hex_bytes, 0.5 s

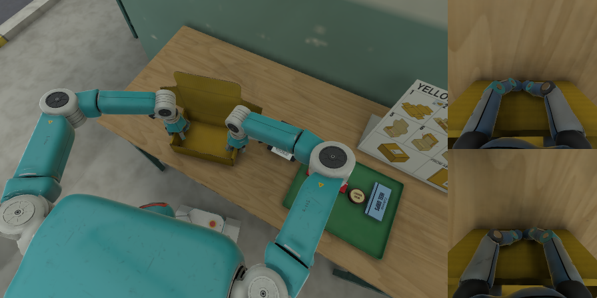R 26 802 342, 0 100 0, -87 0 -50, 15, tips 0 -10 122, 10 0 122, 0 19 119, -18 0 119. L -213 802 410, 0 100 2, -51 -1 86, 14, tips 0 9 122, 9 0 122, 0 -19 119, -19 0 119. Base. Camera 1632, -3 92 38, 100 4 0

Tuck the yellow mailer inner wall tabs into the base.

8008008008008008009928006C481193D80080180088382D77C80082D80080080080080080095A8009447FD949800806800759827763800829800800800
